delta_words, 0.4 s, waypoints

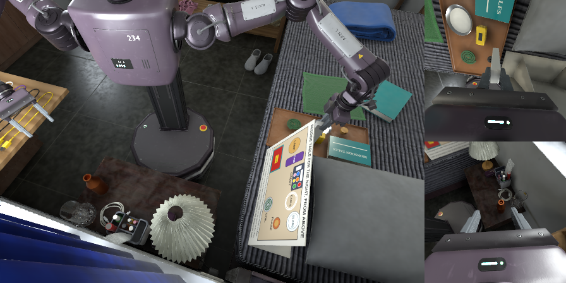R -599 618 436, 56 71 -43, -60 0 -80, 70. L 421 712 501, -16 99 2, -20 -1 -98, 20. Base. Camera 973, -1 86 51, 100 1 0

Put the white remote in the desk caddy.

R left 1 away 1 tipaway 0 L left 88 up 36 away 43 tipnear 1 ccw 20 tipleft 12 close 9 B500500500
